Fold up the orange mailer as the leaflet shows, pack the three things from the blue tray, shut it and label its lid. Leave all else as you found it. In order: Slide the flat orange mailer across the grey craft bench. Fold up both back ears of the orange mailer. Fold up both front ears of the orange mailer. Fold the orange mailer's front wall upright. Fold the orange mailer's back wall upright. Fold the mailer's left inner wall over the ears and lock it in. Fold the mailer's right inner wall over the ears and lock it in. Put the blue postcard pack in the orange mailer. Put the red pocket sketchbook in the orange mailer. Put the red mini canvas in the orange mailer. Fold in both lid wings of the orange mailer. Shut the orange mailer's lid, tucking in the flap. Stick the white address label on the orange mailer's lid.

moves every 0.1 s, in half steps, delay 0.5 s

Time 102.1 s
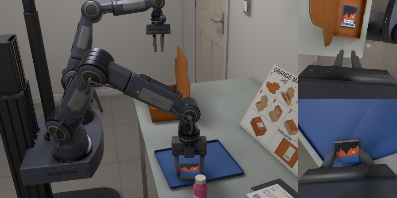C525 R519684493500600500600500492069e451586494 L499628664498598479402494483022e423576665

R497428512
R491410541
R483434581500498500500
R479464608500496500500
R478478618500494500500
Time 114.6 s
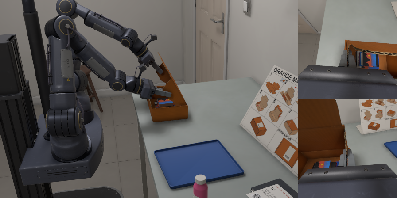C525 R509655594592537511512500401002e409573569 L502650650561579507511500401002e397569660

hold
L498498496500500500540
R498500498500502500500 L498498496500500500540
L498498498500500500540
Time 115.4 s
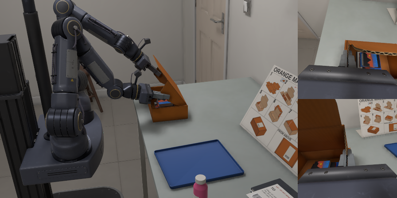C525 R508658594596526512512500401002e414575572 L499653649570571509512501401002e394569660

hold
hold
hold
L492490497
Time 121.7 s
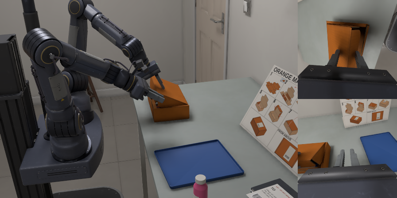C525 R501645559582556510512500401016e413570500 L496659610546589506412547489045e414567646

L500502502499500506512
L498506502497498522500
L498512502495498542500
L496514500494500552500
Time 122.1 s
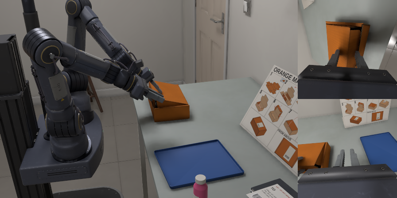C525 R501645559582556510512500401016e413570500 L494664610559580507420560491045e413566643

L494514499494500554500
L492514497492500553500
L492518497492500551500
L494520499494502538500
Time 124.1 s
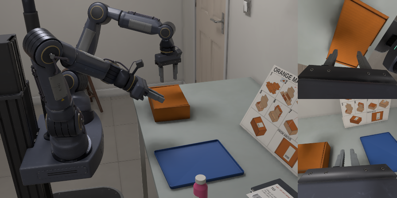C525 R501645559582556510512500401016e413570500 L511652630499600500411500455057e436575647

B496491500
B489479500
B482465500
B476455501
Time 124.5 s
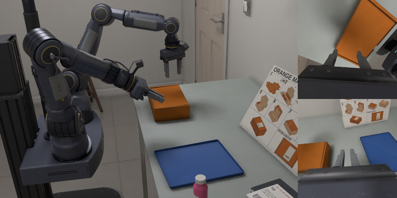C525 R501645559582556510512500401016e413570500 L515649635500600500415500447057e439577647

L498498496 B474449501
B474450501
B478457500
B482466500
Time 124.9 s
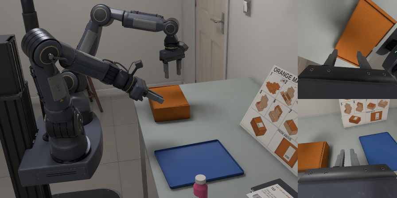C525 R500645558582556510512499401016e411570496 L514650633500600500415500447057e437577643

B489479500
hold
hold
hold
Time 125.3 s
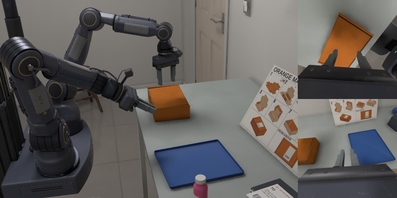C525 R491645534582556510512500401016e404570475 L505649610500600500415500447057e429577622

hold
hold
hold
hold
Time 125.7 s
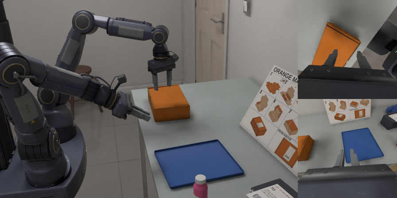C525 R487645523582556510512500401016e400570465 L501649599500600501415501447057e425577611

hold
hold
R502496500
R508494501498498500500
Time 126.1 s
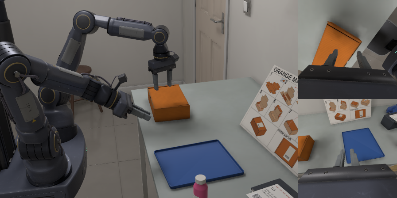C525 R487645524582556510512500401016e400570465 L502650600500600500415500447057e425577612

R516492502498496500500
R522492501496494500500
R526488499496492500500
R532484500494490497500
R540482499494488497500
R547480495493488495500
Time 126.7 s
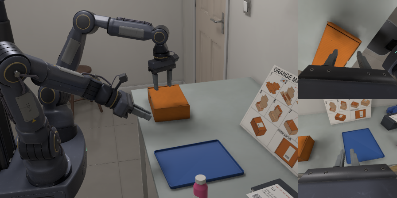C525 R488644524582556510513499401016e400570465 L502650600500600500415500447057e425577612

R553476494493486495500e512494522
R557476491491484493500e516496520
R562474483489482491500e520496522
R567472480487480488500e523494527
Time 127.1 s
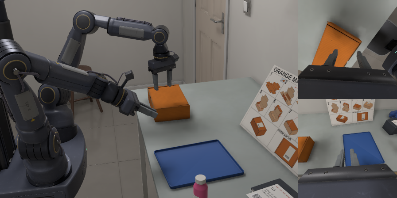C525 R494642524582556513518496402016e400569468 L502650600500600500415500447057e425577612

R570470474486480486500e527496525
R572470468484480484500e531500524
R575470463482478482500e538502519
R576468455480478480500e543504515
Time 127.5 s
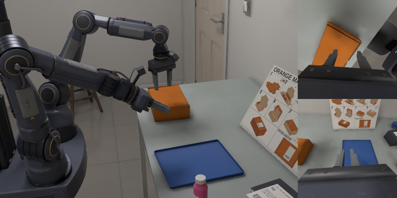C525 R506638523582554518528490404016e402568473 L502650600500600500415500447057e425577612

R573468444480478478500e547506512
R570472438479476475500e550510506
R565474431477478475500e552514500
R559476424475478473500e553518494
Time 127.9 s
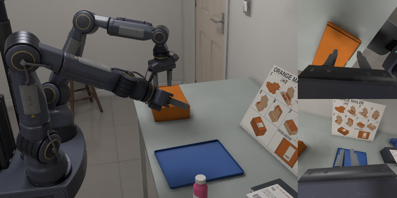C525 R521633518584549525540477411016e407567478 L502650600500600500415500447057e425577612

R554480418473478471500e554520486
R547484413473480469500e555524480
R537486410473482469500e549526476
R527488409473484469500e546530469
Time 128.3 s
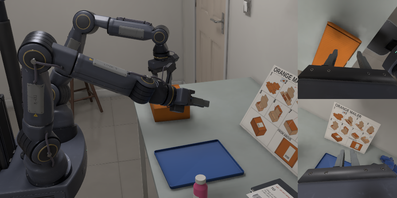C525 R537627507586540533549458424016e417568481 L502650600500600500415500447057e425577612

R517490407471484468500e540532464
R509494406473486469500e537532462
R501496405473488469500e533534460
R494496413475488471500e527534459
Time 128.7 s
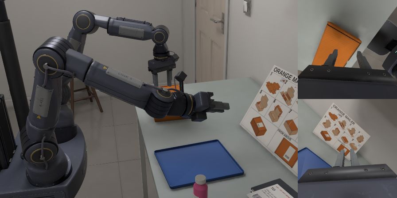C525 R549623490587529540549435442016e428572478 L502650600500600500415500447057e425577612

R486498414475490471500e521534456
R481498419477492473500e517532458
R476498427479494475500e513528461
R476500433480494478500e510528463
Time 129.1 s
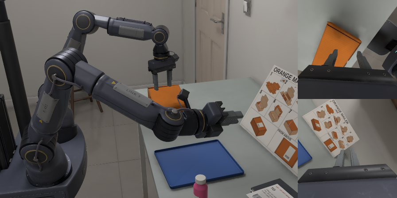C525 R553622470587518546537415463016e436579471 L502650600500600500415500447057e425577612

R475500443484494480500e506526466
R476500451486496482500e504524470
R477498459488498486500
R481500470489498489500
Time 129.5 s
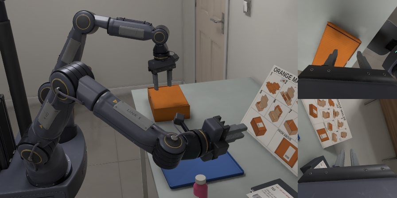C525 R552622454586510549523405479016e440585462 L502650600500600500415500447057e425577612

R486498480493498491500
R489498489
R495496495498500498500
hold
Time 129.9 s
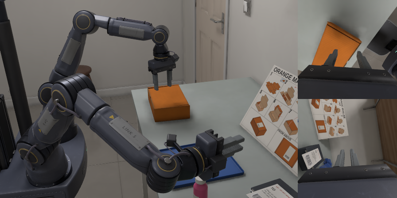C525 R547622439585502553506400494016e441590455 L502650600500600500415500447057e425577612

hold
hold
hold
hold
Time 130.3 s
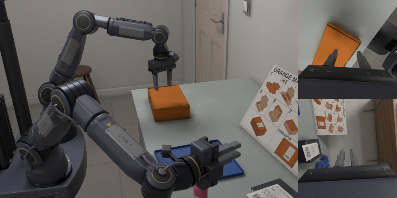C525 R544622433584500554500400500016e442593452 L502650600500600500415500447057e425577612

R498496504
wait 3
R504538502498500504510
R512580503495500509500
R518604502492498513500
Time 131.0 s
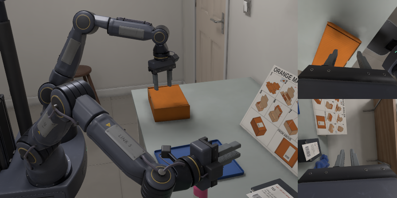C525 R544622433585500553500400500016e442593452 L502650600500600500415500447057e425577612

R518598502493498511500
R516600504493500511500
R516596504493500511500
R516592504493500511500
R514584504493500509500
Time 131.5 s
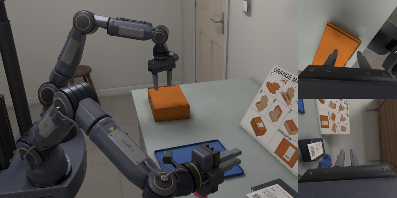C525 R544628433585502553502400501016e444595452 L501650600500600500415500447057e425577612

R510562503495500507500
R508536503
R519514512498502502500
R534502520
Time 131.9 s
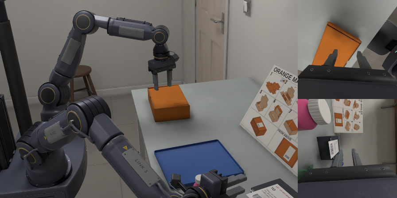C525 R549652434583514554512401507026e451605450 L502650600500600500415500447057e425577612

R534496522
R522496517
R509496509500500500500
hold
